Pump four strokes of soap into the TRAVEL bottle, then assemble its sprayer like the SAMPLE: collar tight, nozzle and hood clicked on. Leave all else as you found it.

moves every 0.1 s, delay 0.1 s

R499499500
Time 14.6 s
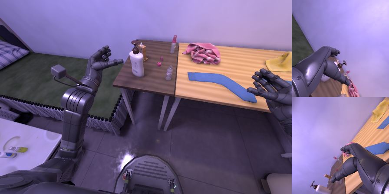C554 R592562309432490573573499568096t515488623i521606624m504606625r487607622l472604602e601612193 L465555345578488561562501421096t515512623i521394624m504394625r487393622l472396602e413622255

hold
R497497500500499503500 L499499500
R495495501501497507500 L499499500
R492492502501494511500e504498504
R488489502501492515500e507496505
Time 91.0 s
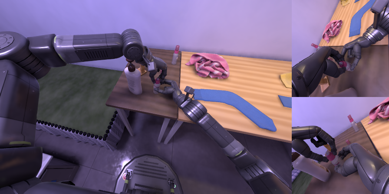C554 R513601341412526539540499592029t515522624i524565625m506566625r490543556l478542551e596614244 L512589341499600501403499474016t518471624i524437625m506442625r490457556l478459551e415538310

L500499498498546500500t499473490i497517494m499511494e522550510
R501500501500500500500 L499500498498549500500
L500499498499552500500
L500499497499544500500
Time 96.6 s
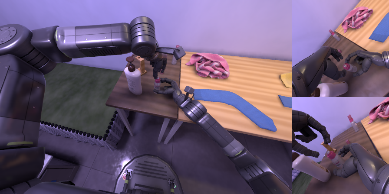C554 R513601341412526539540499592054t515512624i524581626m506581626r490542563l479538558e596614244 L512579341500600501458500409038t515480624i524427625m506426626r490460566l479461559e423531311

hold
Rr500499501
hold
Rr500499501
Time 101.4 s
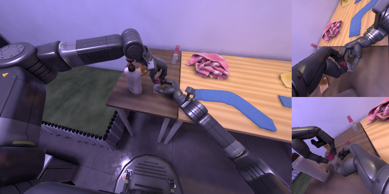C554 R514601341412526539541499591029t515521625i524565626m507565625r490543556l478542551e596614243 L512589341500600500411500455020t525473624i524435626m506441624r491460560l479460554e415541310

L500480499t499503500i500497500m500496500
L500472502502500500500
L499469506503499499500t496500500i500497499m500495500r500500502l500500502e501485498
L497471516507498496500t494499500i500499499m500496501e497488497
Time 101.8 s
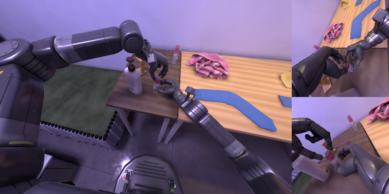C554 R514601341412526539540499591029t515521625i524565626m507565625r490543556l478542551e596613243 L512580342500600502411501455026t523476624i524433626m506437624r491460560l479460555e415537309

L495475527512496493500t494499500m500496501r500500502l500500503e491496496
L492481535514495492500t496499500r500500502e489502496
L488482541515496492500t497499500l500500502e489504496
L482485544512497495500r500500502e491506497
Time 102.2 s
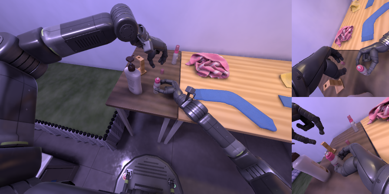C554 R514601341412526539540499592029t515522625i524565626m507565625r490543556l478542551e596613243 L509569358511597522415520452027t516474624i524432625m506432625r491460564l478460558e411536308

L478488545509498497500r500500502e494505498
L475491545506499500500l500501501
L473493544504500502500l501501501
L471496542502501502500
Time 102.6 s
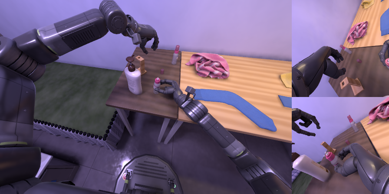C554 R514601341412526539540499592029t515522625i524565626m507565625r490543556l478542551e597613243 L499565379511594531416526453027t515474624i524432625m506432625r491460565l478461559e411538308

L468501540500501503500
L465510534497500504500
L463520526495498504500
L464530514492497503500
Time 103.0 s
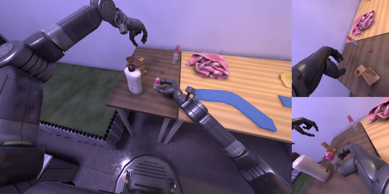C554 R514601341412526539540499592029t515522625i524565626m507565625r490543556l478542551e596613243 L483569394507596527415519451027t515474624i524432625m506432625r491460566l479461559e414542310

L468537501490496503500e495511500
L472541492489496503500e490511497
L473542487488496503500e489513496
L478542486489496502500e491515497
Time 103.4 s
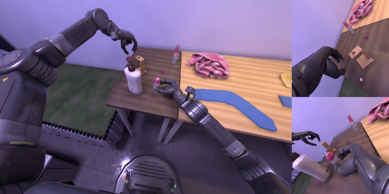C554 R514601340412526539540499592029t515522625i524565626m507565625r490543556l478542551e597613243 L472585392502599513417509445027t515474624i524432625m506432625r491460566l479461559e410547308

L481540488490496502500e493515496
L487535492493498501500e497514498
Rm499488495 L494528496497499501500
L499517498
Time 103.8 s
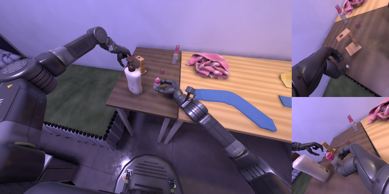C554 R514601340412526539540499592029t515522625i524565626m507565625r490543556l478542551e597613243 L464602388500600500419500441027t515474624i524432625m506432625r491460566l479461559e408553307

hold
hold
hold
hold
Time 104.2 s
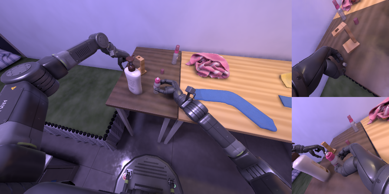C554 R514601340412526539540499592029t515521625i524565626m507565625r490543556l478542551e597613243 L464605388499600500419499441027t515474624i524432625m506432625r491460566l479461559e408554307

hold
L502498500
hold
hold
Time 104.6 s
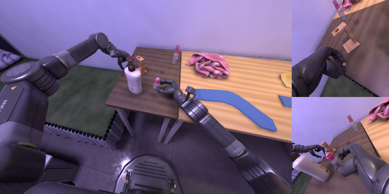C554 R514601340412526539540499592029t515521625i524565626m507565625r490543556l478542551e597613243 L464605388499600500419499441027t515474624i524432625m506432625r491460566l479461559e408554307

hold
L501503499
L501508499
L502510499
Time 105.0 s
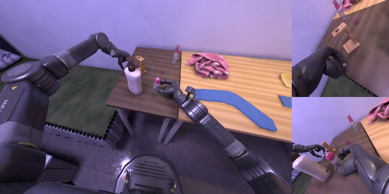C554 R514601340412526539540499592029t515522625i524565626m507565625r490543556l478542551e597613243 L465607388499600500419499441027t515474624i524432625m506432625r491460566l479461559e409555307

L501509499
L501505499
hold
hold
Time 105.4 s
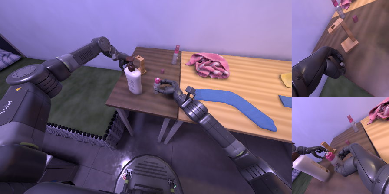C554 R514601340412526539540499592029t515521625i524565626m507565625r490543556l478542551e597613243 L465610388499600500419499441027t515474624i524432625m506432625r491460566l479461559e409557307

hold
Lt500496500i500504500m500504500
hold
Li500504500m500504500
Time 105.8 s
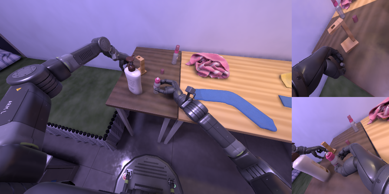C554 R514601340412526539540499592029t515521625i524565626m507565625r490543556l478542551e597613243 L465610388499600500419499441023t515472624i524434625m506434625r491460566l479461559e409557307

Lt500497500i500504500m500504500
Li500504500m500504500
Lt500497500i500504500m500504500
Lt500497500i500505500m500504500
